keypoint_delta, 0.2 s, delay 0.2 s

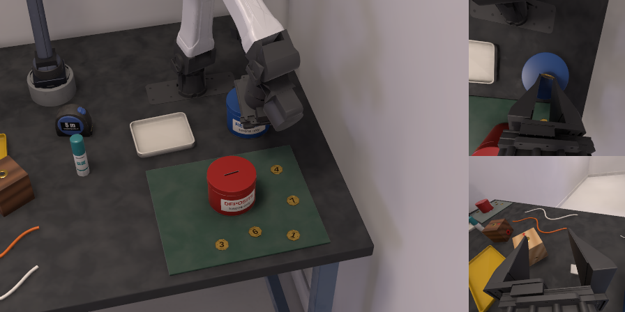R -704 1017 917, 77 22 -61, -63 3 -78, 75. L 27 1043 1185, -8 89 44, 98 -1 20, 23. Camera 1136, 0 72 70, 100 0 0

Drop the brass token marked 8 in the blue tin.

R500500500 L501503499493498503502497505
